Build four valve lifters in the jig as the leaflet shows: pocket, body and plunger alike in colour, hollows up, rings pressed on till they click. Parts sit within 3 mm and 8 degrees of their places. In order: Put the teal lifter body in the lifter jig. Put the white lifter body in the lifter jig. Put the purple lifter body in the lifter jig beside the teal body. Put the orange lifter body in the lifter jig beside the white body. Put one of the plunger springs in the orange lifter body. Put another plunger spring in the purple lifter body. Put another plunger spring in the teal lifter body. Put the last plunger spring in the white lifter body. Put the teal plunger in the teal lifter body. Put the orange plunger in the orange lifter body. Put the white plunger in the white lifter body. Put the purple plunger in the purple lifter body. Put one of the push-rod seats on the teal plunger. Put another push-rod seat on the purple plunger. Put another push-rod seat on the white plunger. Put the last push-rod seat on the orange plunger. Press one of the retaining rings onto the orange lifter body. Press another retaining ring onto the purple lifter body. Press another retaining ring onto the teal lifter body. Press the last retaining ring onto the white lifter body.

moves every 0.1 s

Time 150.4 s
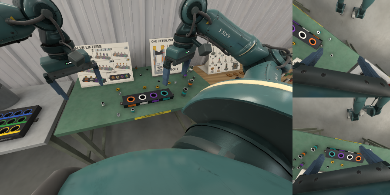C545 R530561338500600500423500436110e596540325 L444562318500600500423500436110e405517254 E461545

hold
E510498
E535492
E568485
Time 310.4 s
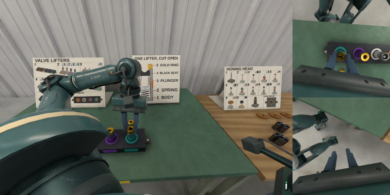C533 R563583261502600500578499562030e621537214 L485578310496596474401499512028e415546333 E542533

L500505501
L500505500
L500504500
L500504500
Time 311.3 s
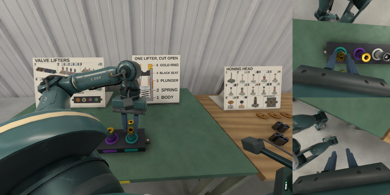C533 R563583260502600500578499562030e621537214 L485579310496596474401499512028e415546332 E542533

hold
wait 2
L500499500500500500515
L500499500500500500512
hold
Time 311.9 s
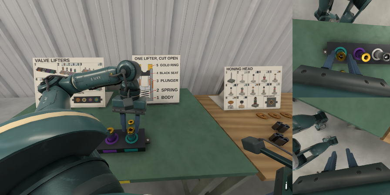C533 R563583261502600500578498562030e621537214 L485579310496596474401499512041e415546332 E542533

hold
L500497502500499500500
L500491506
L500494515499497500500
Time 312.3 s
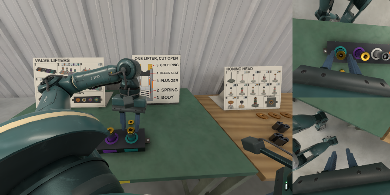C533 R563583261502600500578499562030e621537214 L485577311496596474401499511040e415546333 E542533

L499506525497495500500
L495516535496493500512
L491521543496492500500
L490520542496492500500
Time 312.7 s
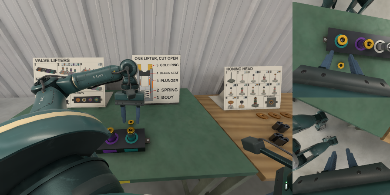C533 R563583261502600500578499562030e621537214 L483582325499595468400500502051e411546329 E542533

L491517536497493500500
L495511525498495500500
L498505511
hold
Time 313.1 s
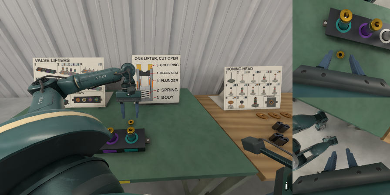C533 R563583260502600500578499562030e621537214 L481587336502593464400500495052e410546328 E542533

hold
hold
L500507500
L499515500501500500494
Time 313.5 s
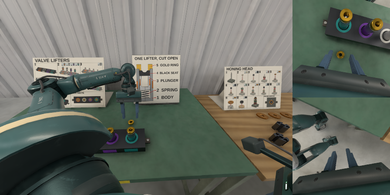C533 R563583261502600500578499562030e621537214 L481587336502594465400500495052e410546328 E542533

L499518500
L500516500500500500491
L501512500
L500507500
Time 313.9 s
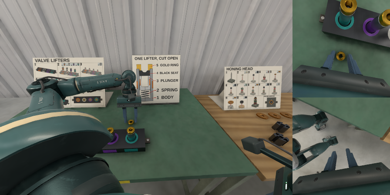C533 R563583261502600500578499562030e621537214 L480595336501594465400499495039e409547328 E542533

L500503500
L500502500
hold
L500500500
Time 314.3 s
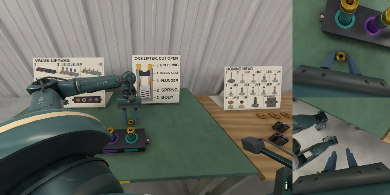C533 R563583261502600500578499562030e621537214 L480596336501594465400500495039e409547328 E542533

L500500500500500500461
hold
hold
hold
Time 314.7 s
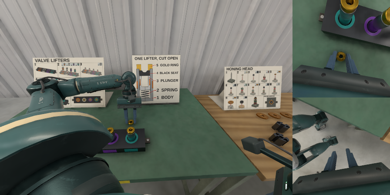C533 R563583261502600500578499562030e621537214 L480596336501594465400500495028e409547328 E542533

hold
hold
L496489497
L489479493
L476477486
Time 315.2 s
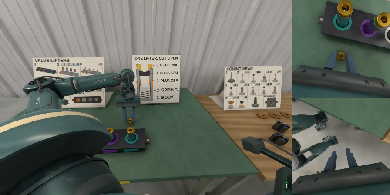C533 R563583260502600500578499562030e621537214 L478592334501594465400500495028e407545326 E542533

L464479478
L457479474e466482457
L456477473
L456477473
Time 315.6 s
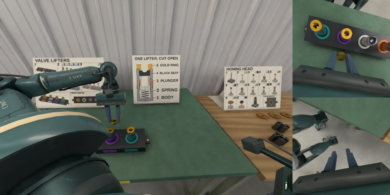C533 R563583261502600500578499562030e621537214 L462582324502594466400500495028e394538309 E542533

L457477473e477482445
L463480477e484478448
L471484482e491477456
L483491490e497484474
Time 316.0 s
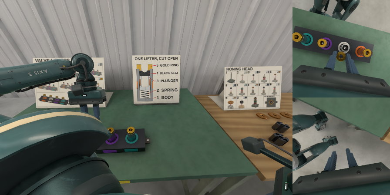C533 R563584261502600500578499562030e621537214 L446574315502594466400500495028e387529287 E542533

hold
hold
hold
L500501494e500496494
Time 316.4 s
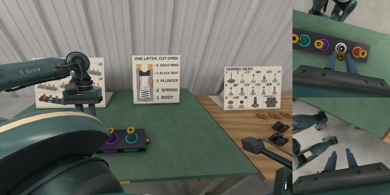C533 R563584260502600500578499562030e621537214 L445573314501594465400500495028e387528285 E542533

L500503489e500493489
L501505487e501491488
L501507489e501491489
L500508493500500500500
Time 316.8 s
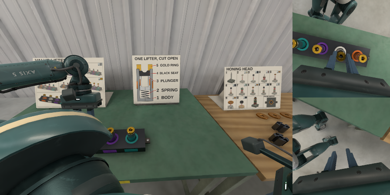C533 R563584261502600500578499562030e621537214 L445575309501594465400499495028e387524280 E542533

L500507496
L500506499
L500505500
L500505500
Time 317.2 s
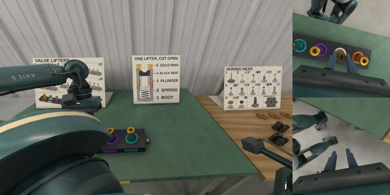C533 R563584261502600500578499562030e621537214 L445578308501594465400499495028e387524279 E542533

L500505500
L500504500
L500504500
L500504501
hold
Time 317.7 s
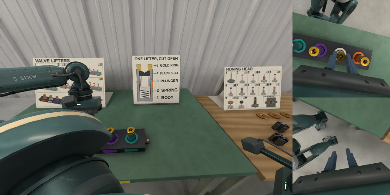C533 R563584261502600500578498562030e621537214 L445579308501594465400499495028e386524279 E542533

L500502500
L500499500
hold
hold
hold
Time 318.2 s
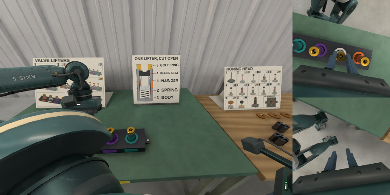C533 R563583260502600500578499562030e621537214 L445579308501594465400499495028e387524279 E542533

L500499500500500500515
L500499500500500500512
hold
hold
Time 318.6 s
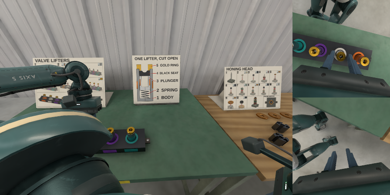C533 R563583261502600500578498562030e621537214 L445579308501594465400499495040e387524279 E542533

L500498501
L500488500
L500477500
L500467500
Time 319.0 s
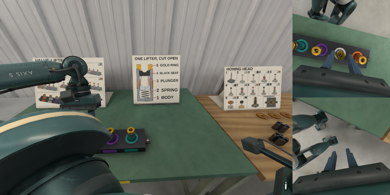C533 R563584261502600500578499562030e621537214 L445574308501594465400499495040e387524279 E542533

L500462500500500500515e504490501
L500466500e504488500
L500475499
L500486500
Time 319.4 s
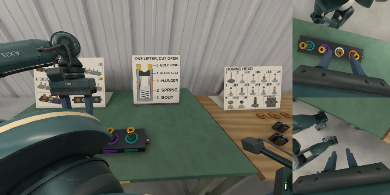C533 R563584261502600500578499562030e621537214 L445560308501594466400499495055e388520279 E542533

L500495500
hold
hold
hold
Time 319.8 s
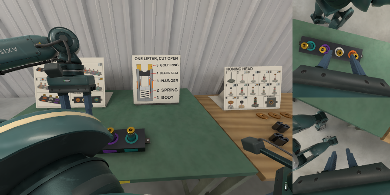C533 R563583261502600500578499562030e621537214 L445559308501594466400499495055e388520279 E542533

hold
hold
hold
hold
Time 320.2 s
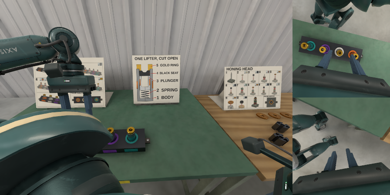C533 R563583261502600500578499562030e621537214 L445559308501594465400499495055e388520279 E542533

hold
hold
hold
hold
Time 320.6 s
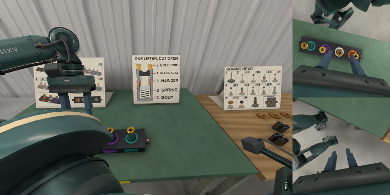C533 R563583261502600500578499562030e621537214 L445559308501594465400499495055e388520279 E542533

done
